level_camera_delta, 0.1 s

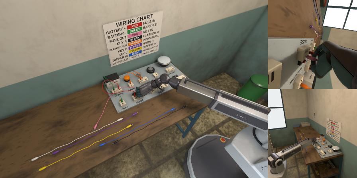R -1 781 636, -69 55 46, -55 1 -84, 0, tips 14 43 104, 20 51 103, 7 33 75, -8 30 70, -17 31 61. Base. Camera 841, -2 76 65, 100 3 0

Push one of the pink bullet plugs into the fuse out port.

R500500500t503491501i498511501m499503509r500501502l500501505 B500500500
